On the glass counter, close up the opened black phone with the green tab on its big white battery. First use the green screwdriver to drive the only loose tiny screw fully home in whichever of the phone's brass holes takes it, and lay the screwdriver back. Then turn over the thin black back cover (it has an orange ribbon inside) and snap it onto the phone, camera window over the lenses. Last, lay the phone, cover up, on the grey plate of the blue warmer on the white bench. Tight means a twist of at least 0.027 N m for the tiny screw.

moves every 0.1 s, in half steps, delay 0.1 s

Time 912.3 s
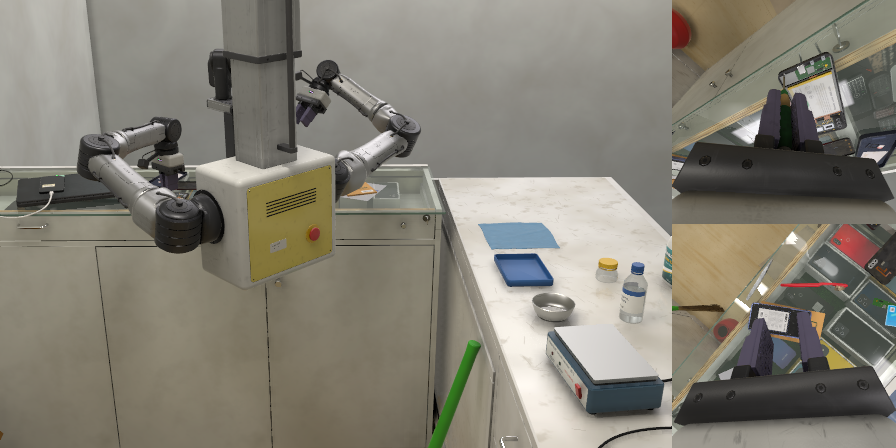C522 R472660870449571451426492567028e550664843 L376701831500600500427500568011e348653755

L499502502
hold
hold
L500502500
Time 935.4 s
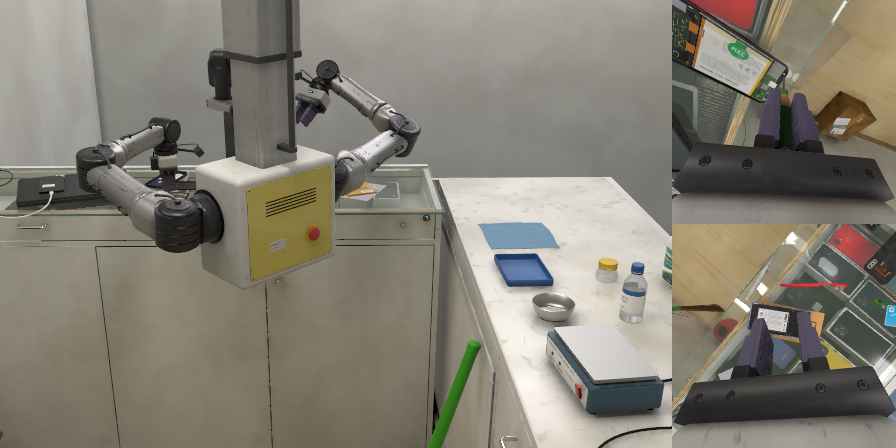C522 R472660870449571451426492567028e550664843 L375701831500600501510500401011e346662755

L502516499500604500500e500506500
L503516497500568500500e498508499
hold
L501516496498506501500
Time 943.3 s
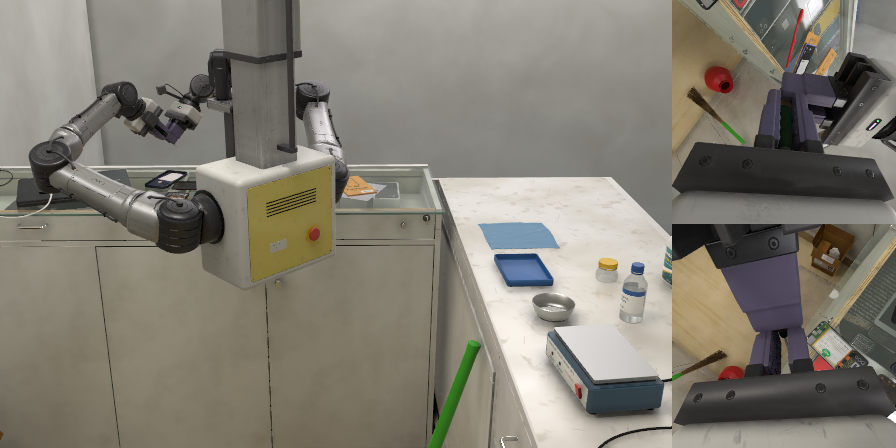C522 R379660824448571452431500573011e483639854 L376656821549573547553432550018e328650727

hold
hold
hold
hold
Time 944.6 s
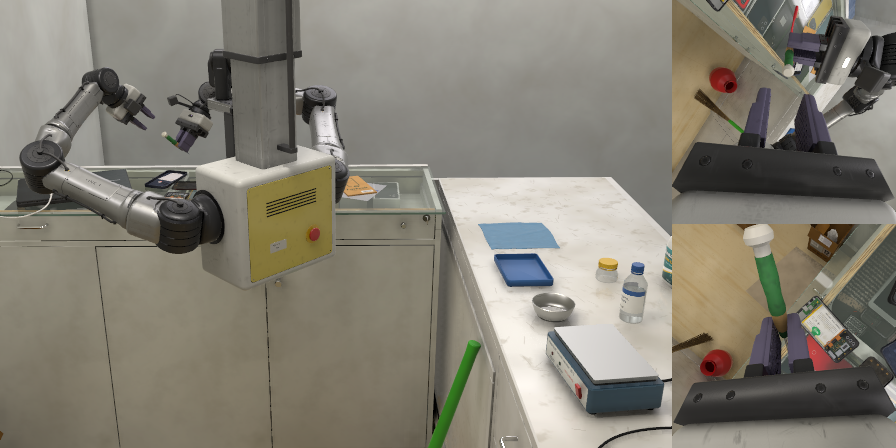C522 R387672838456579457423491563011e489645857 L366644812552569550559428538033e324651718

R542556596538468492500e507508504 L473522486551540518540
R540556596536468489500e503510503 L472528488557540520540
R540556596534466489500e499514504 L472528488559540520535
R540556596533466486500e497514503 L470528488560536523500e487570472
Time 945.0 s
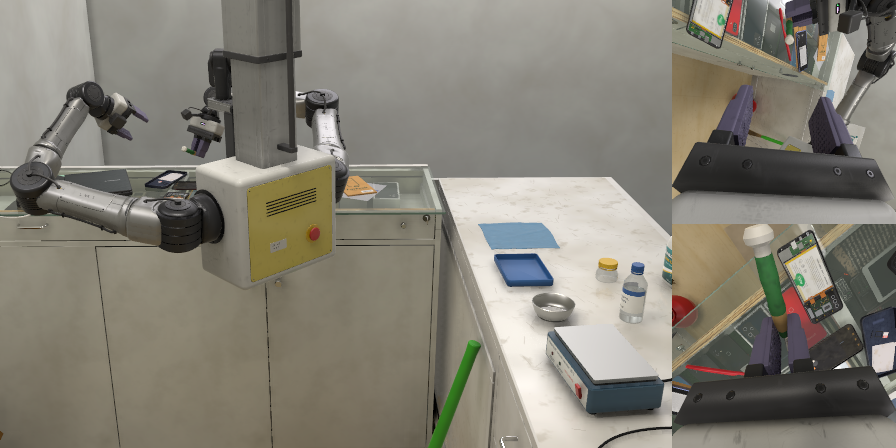C522 R396684858470591471410483541011e491648858 L360649810560555558572431492069e319666712

R540554596531466486500e493514504 L473524486560534523500
R540554596529464483500e489514503 L471524486562530525500
R540556596529464483500e487514503 L472526488562528525500
R539554593528464483500 L472526488564524526500
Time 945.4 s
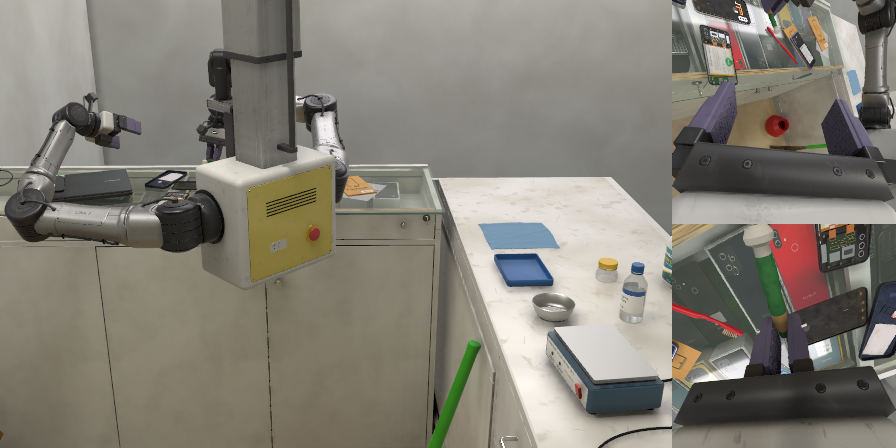C522 R404694875484597483402486517011e490650858 L355653807566541563574452453090e318676708

R537556587523466483500 L470526488565520526500
R528556566518474486500 L471526486565516528500
R519558545513484489500 L471526486565514528500
R508552523508492494500 L473526486567512528500e517572490
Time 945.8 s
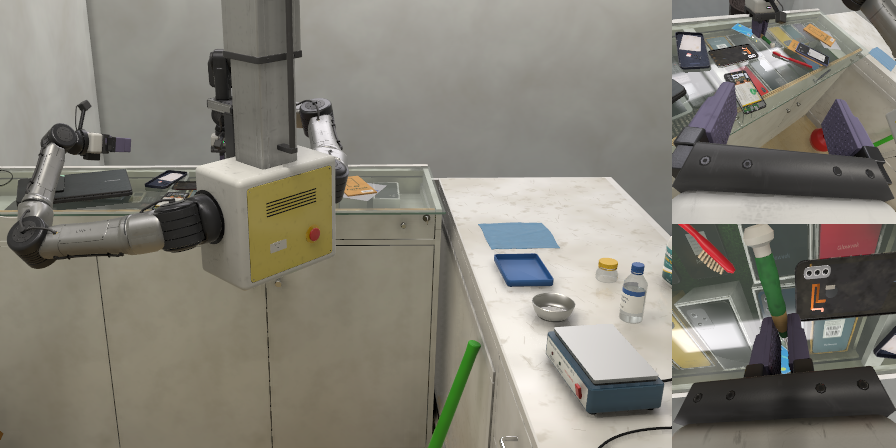C522 R412707893498600498400498491011e486655859 L348659804570520568570500428090e320696704

R502542509502496499500 L472524488565510528500
R500524500 L476520489556506523500
R500512500 L480516490543504518500
L489510495526502511500
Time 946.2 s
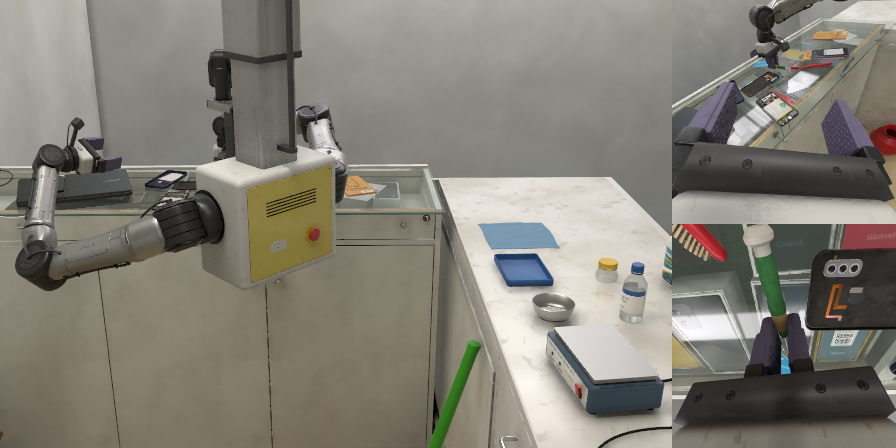C522 R413714895500600500401500488011e486658860 L343664802572503569562542434090e324709703

L494504498511500505500
hold
hold
L502500501500500500500
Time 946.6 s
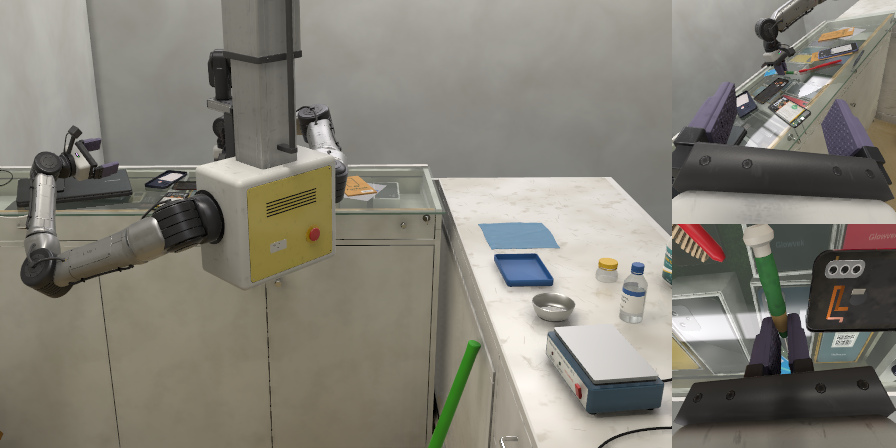C522 R413714895500600500401500488011e486658860 L341665801572500569560550437090e325710704

hold
hold
R500504500
R500508500
R500514500
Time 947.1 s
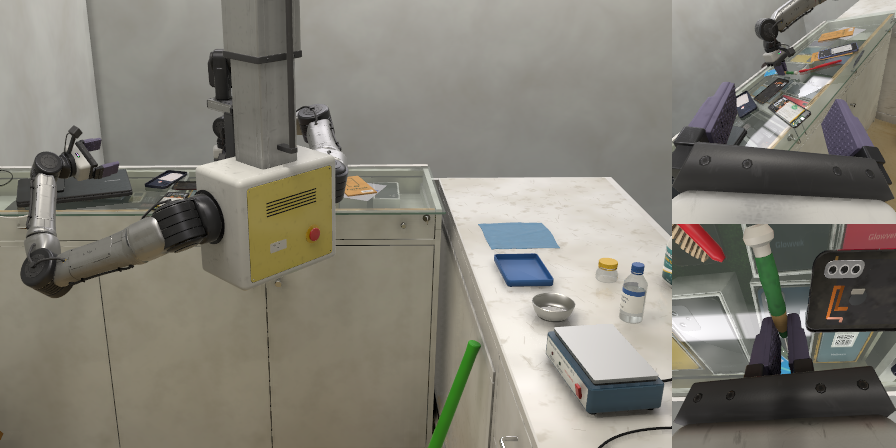C522 R413715895500600500401500488011e486659860 L342665801572500569560550437090e325711704

R500514500
R500510500
R500506500
hold
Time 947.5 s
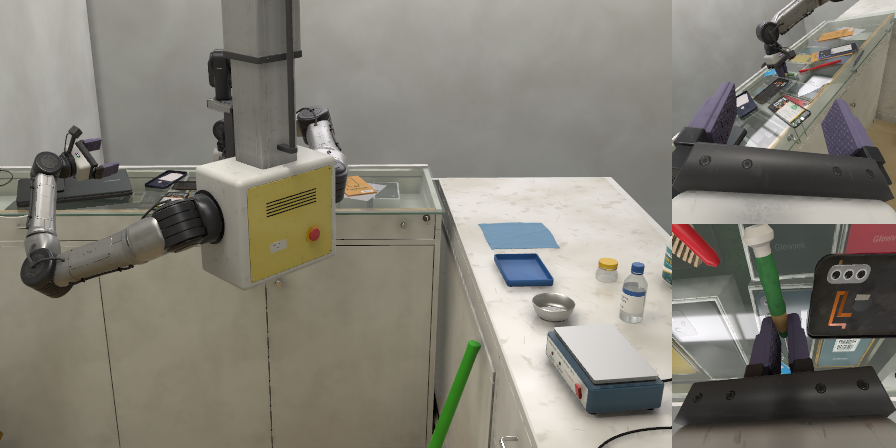C522 R413717895500600500401500488011e486660860 L342665801572500569560550437090e325710704

hold
hold
R500500500500500500510
R500500500500500500507
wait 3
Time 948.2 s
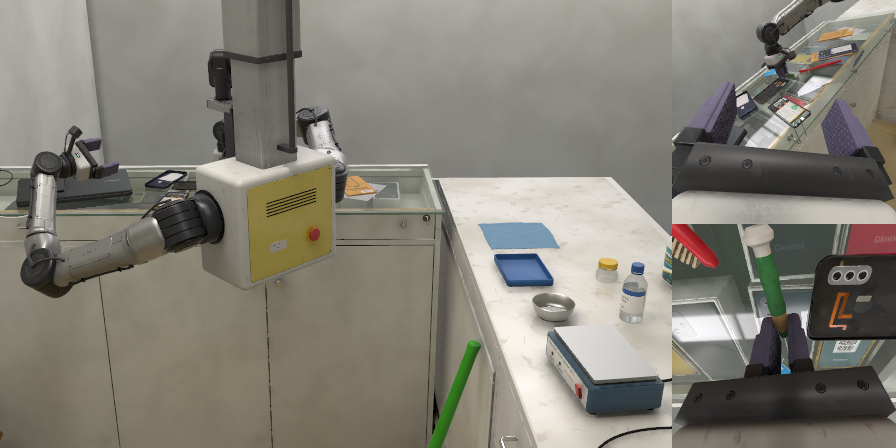C522 R413718895500600500401500488018e486660860 L342665801572500569560550437090e325710704

hold
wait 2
R500494500
R500488500
R500476500
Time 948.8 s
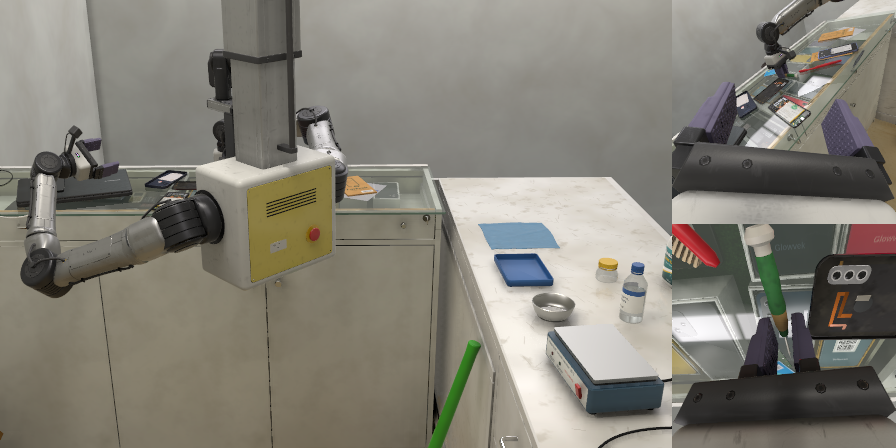C522 R413716895500600500401500488018e486659860 L342665801572500569560550437090e325710704

R500468500500502500500
R496462499500512500500
R490462497500526500540
R479468492500552500540e481476493
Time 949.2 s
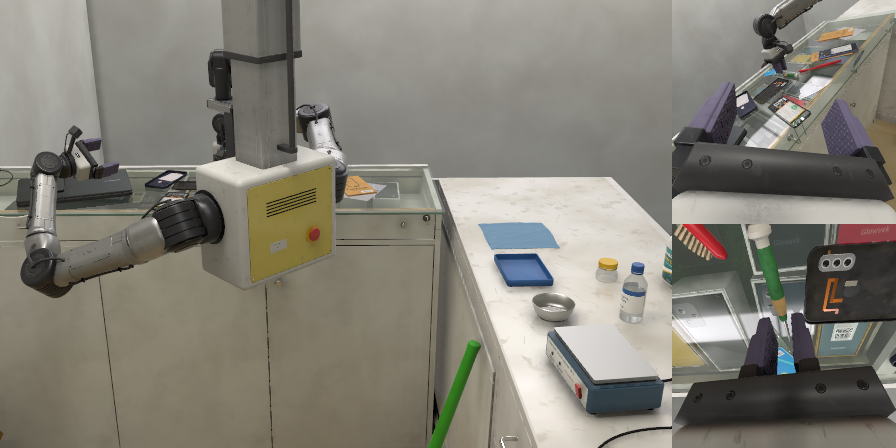C522 R413710895500600500400500494018e486657859 L342665801572500569560550437090e325710704

R470478490500574500540e471478492
R466486489500590500540e467480491
R464490488500598500540
R462490486500602500540
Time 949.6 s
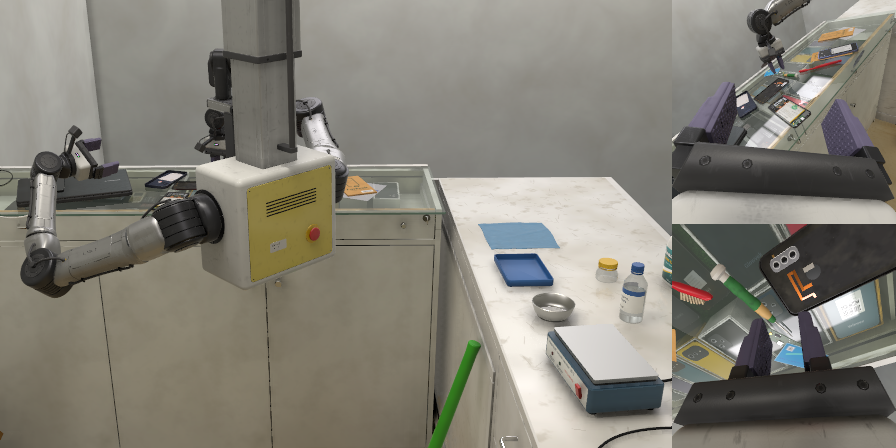C522 R406706893500600500411500547035e481653858 L342665801572500569560550437090e325710704

R462492486500602500540
R462492488500602500540
R464492488500598500534
R470492490500582500500
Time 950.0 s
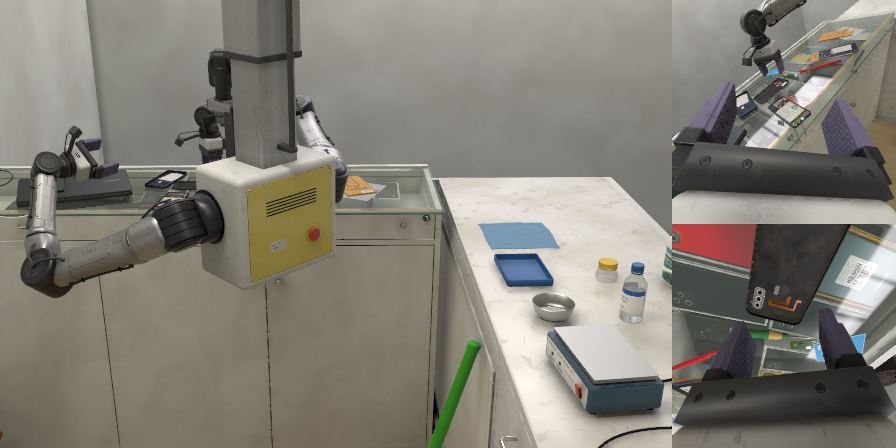C522 R398704890500600500465500594071e473651856 L342665801572500569560550437090e325710704

R477494492500564500500
R487496494500538500500
R494498498500518500500
hold
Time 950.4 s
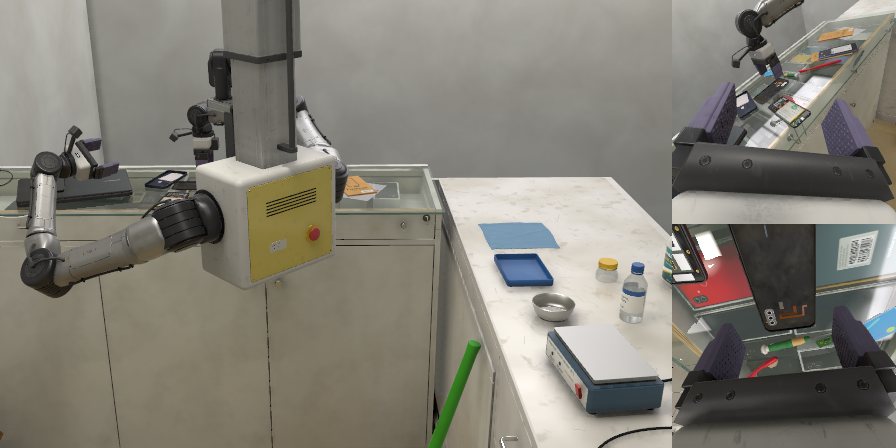C522 R394703889500600500504500600092e468650854 L342665801572500569560550437090e325710704

hold
hold
R500520500e498502499
R498540501
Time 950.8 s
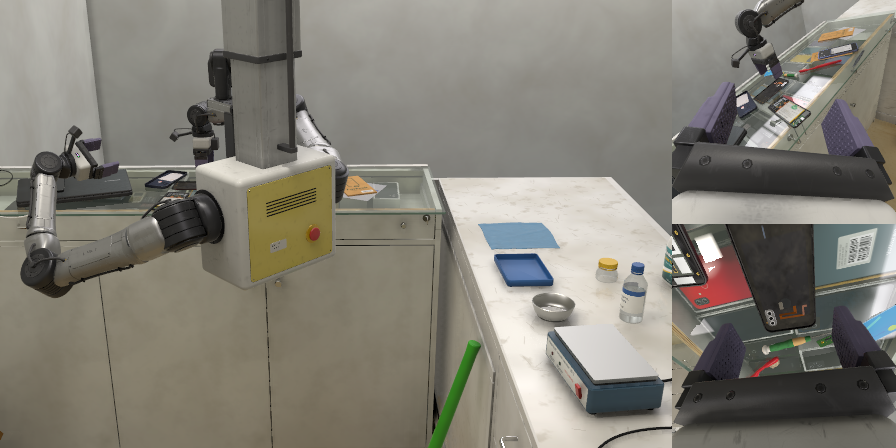C522 R394703889500600500505500600092e468650854 L342665801572500569560550437090e325710704

R498550499
R500546500
R502540501
R501534502
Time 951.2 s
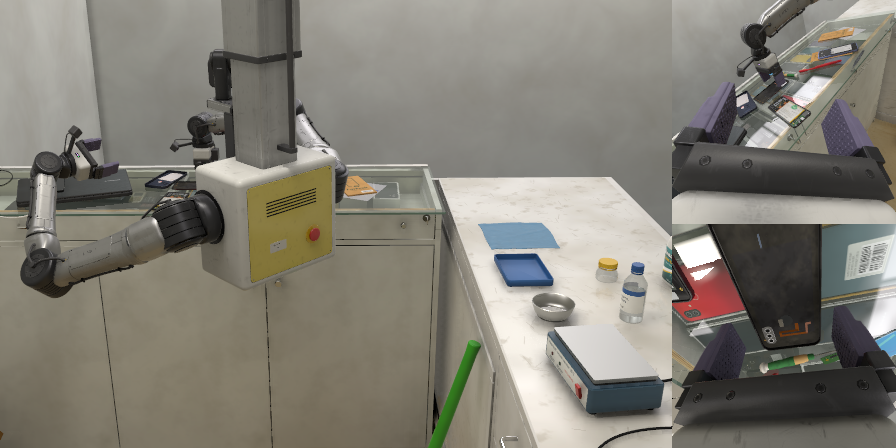C522 R394714889500600500505500600092e467654855 L342665801572500569560550437090e325710704

R499526502
R498518499
hold
hold
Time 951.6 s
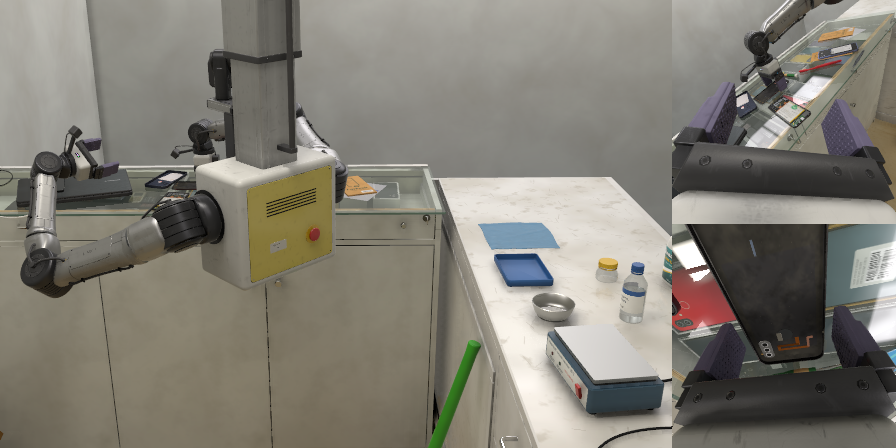C522 R394718889500600500505500600092e467656855 L342665801572500569560550437090e325710704

hold
R500500500500500500493
hold
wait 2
R500500500500500500493
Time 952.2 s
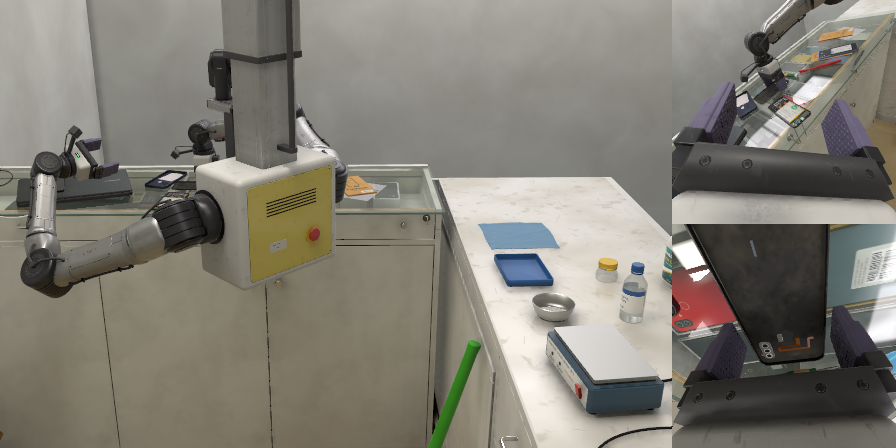C522 R394718889500600500505500600085e467656855 L342665801572500569560550437090e325710704

hold
R500500500500500500493
hold
R500500500500500500493
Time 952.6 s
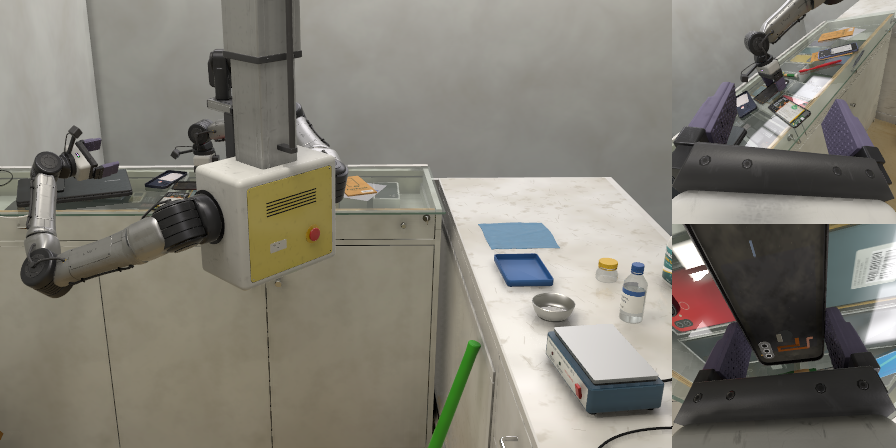C522 R394718889500600500505500600077e467656855 L342665801572500569560550437090e325710704

R500500500500500500504
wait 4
R502482501
R500462500
R499432498498504501500 L500500500
R494414490495508505500
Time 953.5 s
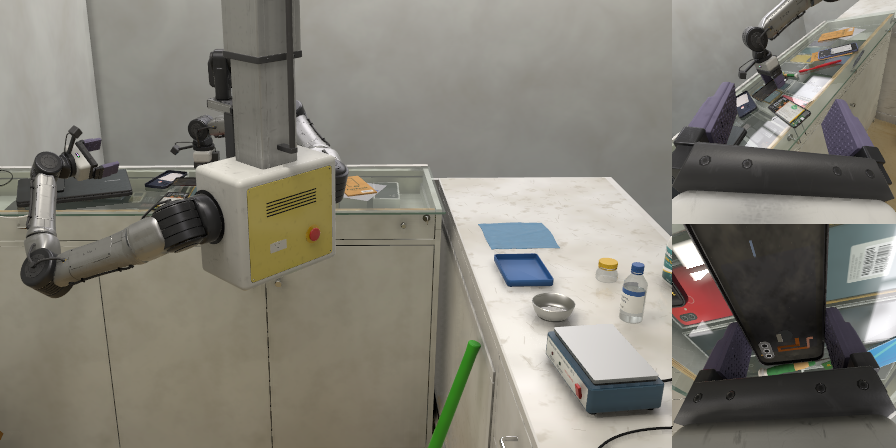C522 R394711889500600500506500600077e467653855 L342665801572500569560550437090e325711704

R487410470484522512500
R480420445472536517500
R471432422460552524500e532476503
R465440408451562528500e542484507
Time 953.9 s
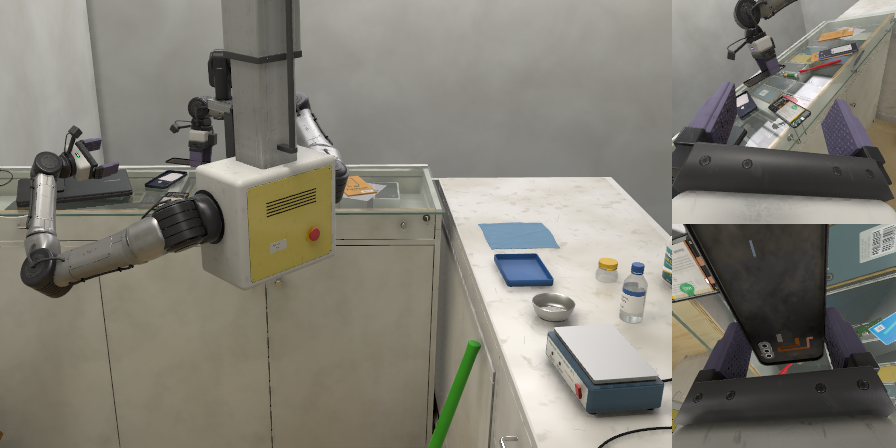C522 R391695881489599488523515596077e470648854 L342665801572500569560550437090e325711704

R465444401441564526500e543496510
R463442401434562522500
R463442401429558516500
R463440401426554513500
